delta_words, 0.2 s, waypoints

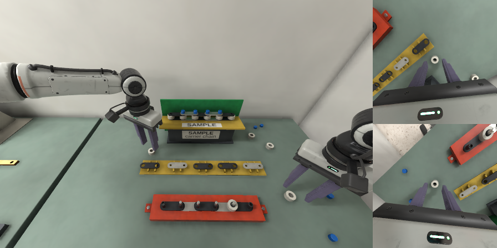R 337 427 172, 0 100 0, -70 0 72, 48. L -145 426 348, 0 100 0, -86 0 51, 48. Base. Camera 485, 0 68 74, 100 0 0

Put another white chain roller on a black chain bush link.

R down 30 L left 1 near 1 tipaway 0 B500500500
